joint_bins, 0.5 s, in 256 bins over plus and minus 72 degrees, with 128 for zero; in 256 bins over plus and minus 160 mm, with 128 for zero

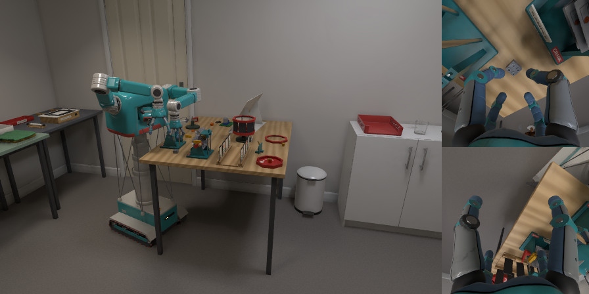R joints 122 68 -111 99 -60 78 134, 475 -278 223, -1 0 -100, 0 100 0, 126, tips 0 -73 123, 72 0 123, 0 72 123, -72 0 123. L joints 99 12 -77 78 -86 87 109, 417 -75 101, 0 1 -100, 91 41 0, 51, tips 0 32 123, 32 0 123, 0 -32 123, -31 0 123. Torso joints 344. Base. Camera 1645 -1484 714, -50 80 -34, 85 53 0

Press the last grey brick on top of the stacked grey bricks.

128 128 128 128 128 128 128 255 128 128 128 128 128 128 128 128 128 128 128 128 121 125 122 126 122 121 129 103 128 128 128 128 128 128 128 128 128 128 128 128 128 128 128 128
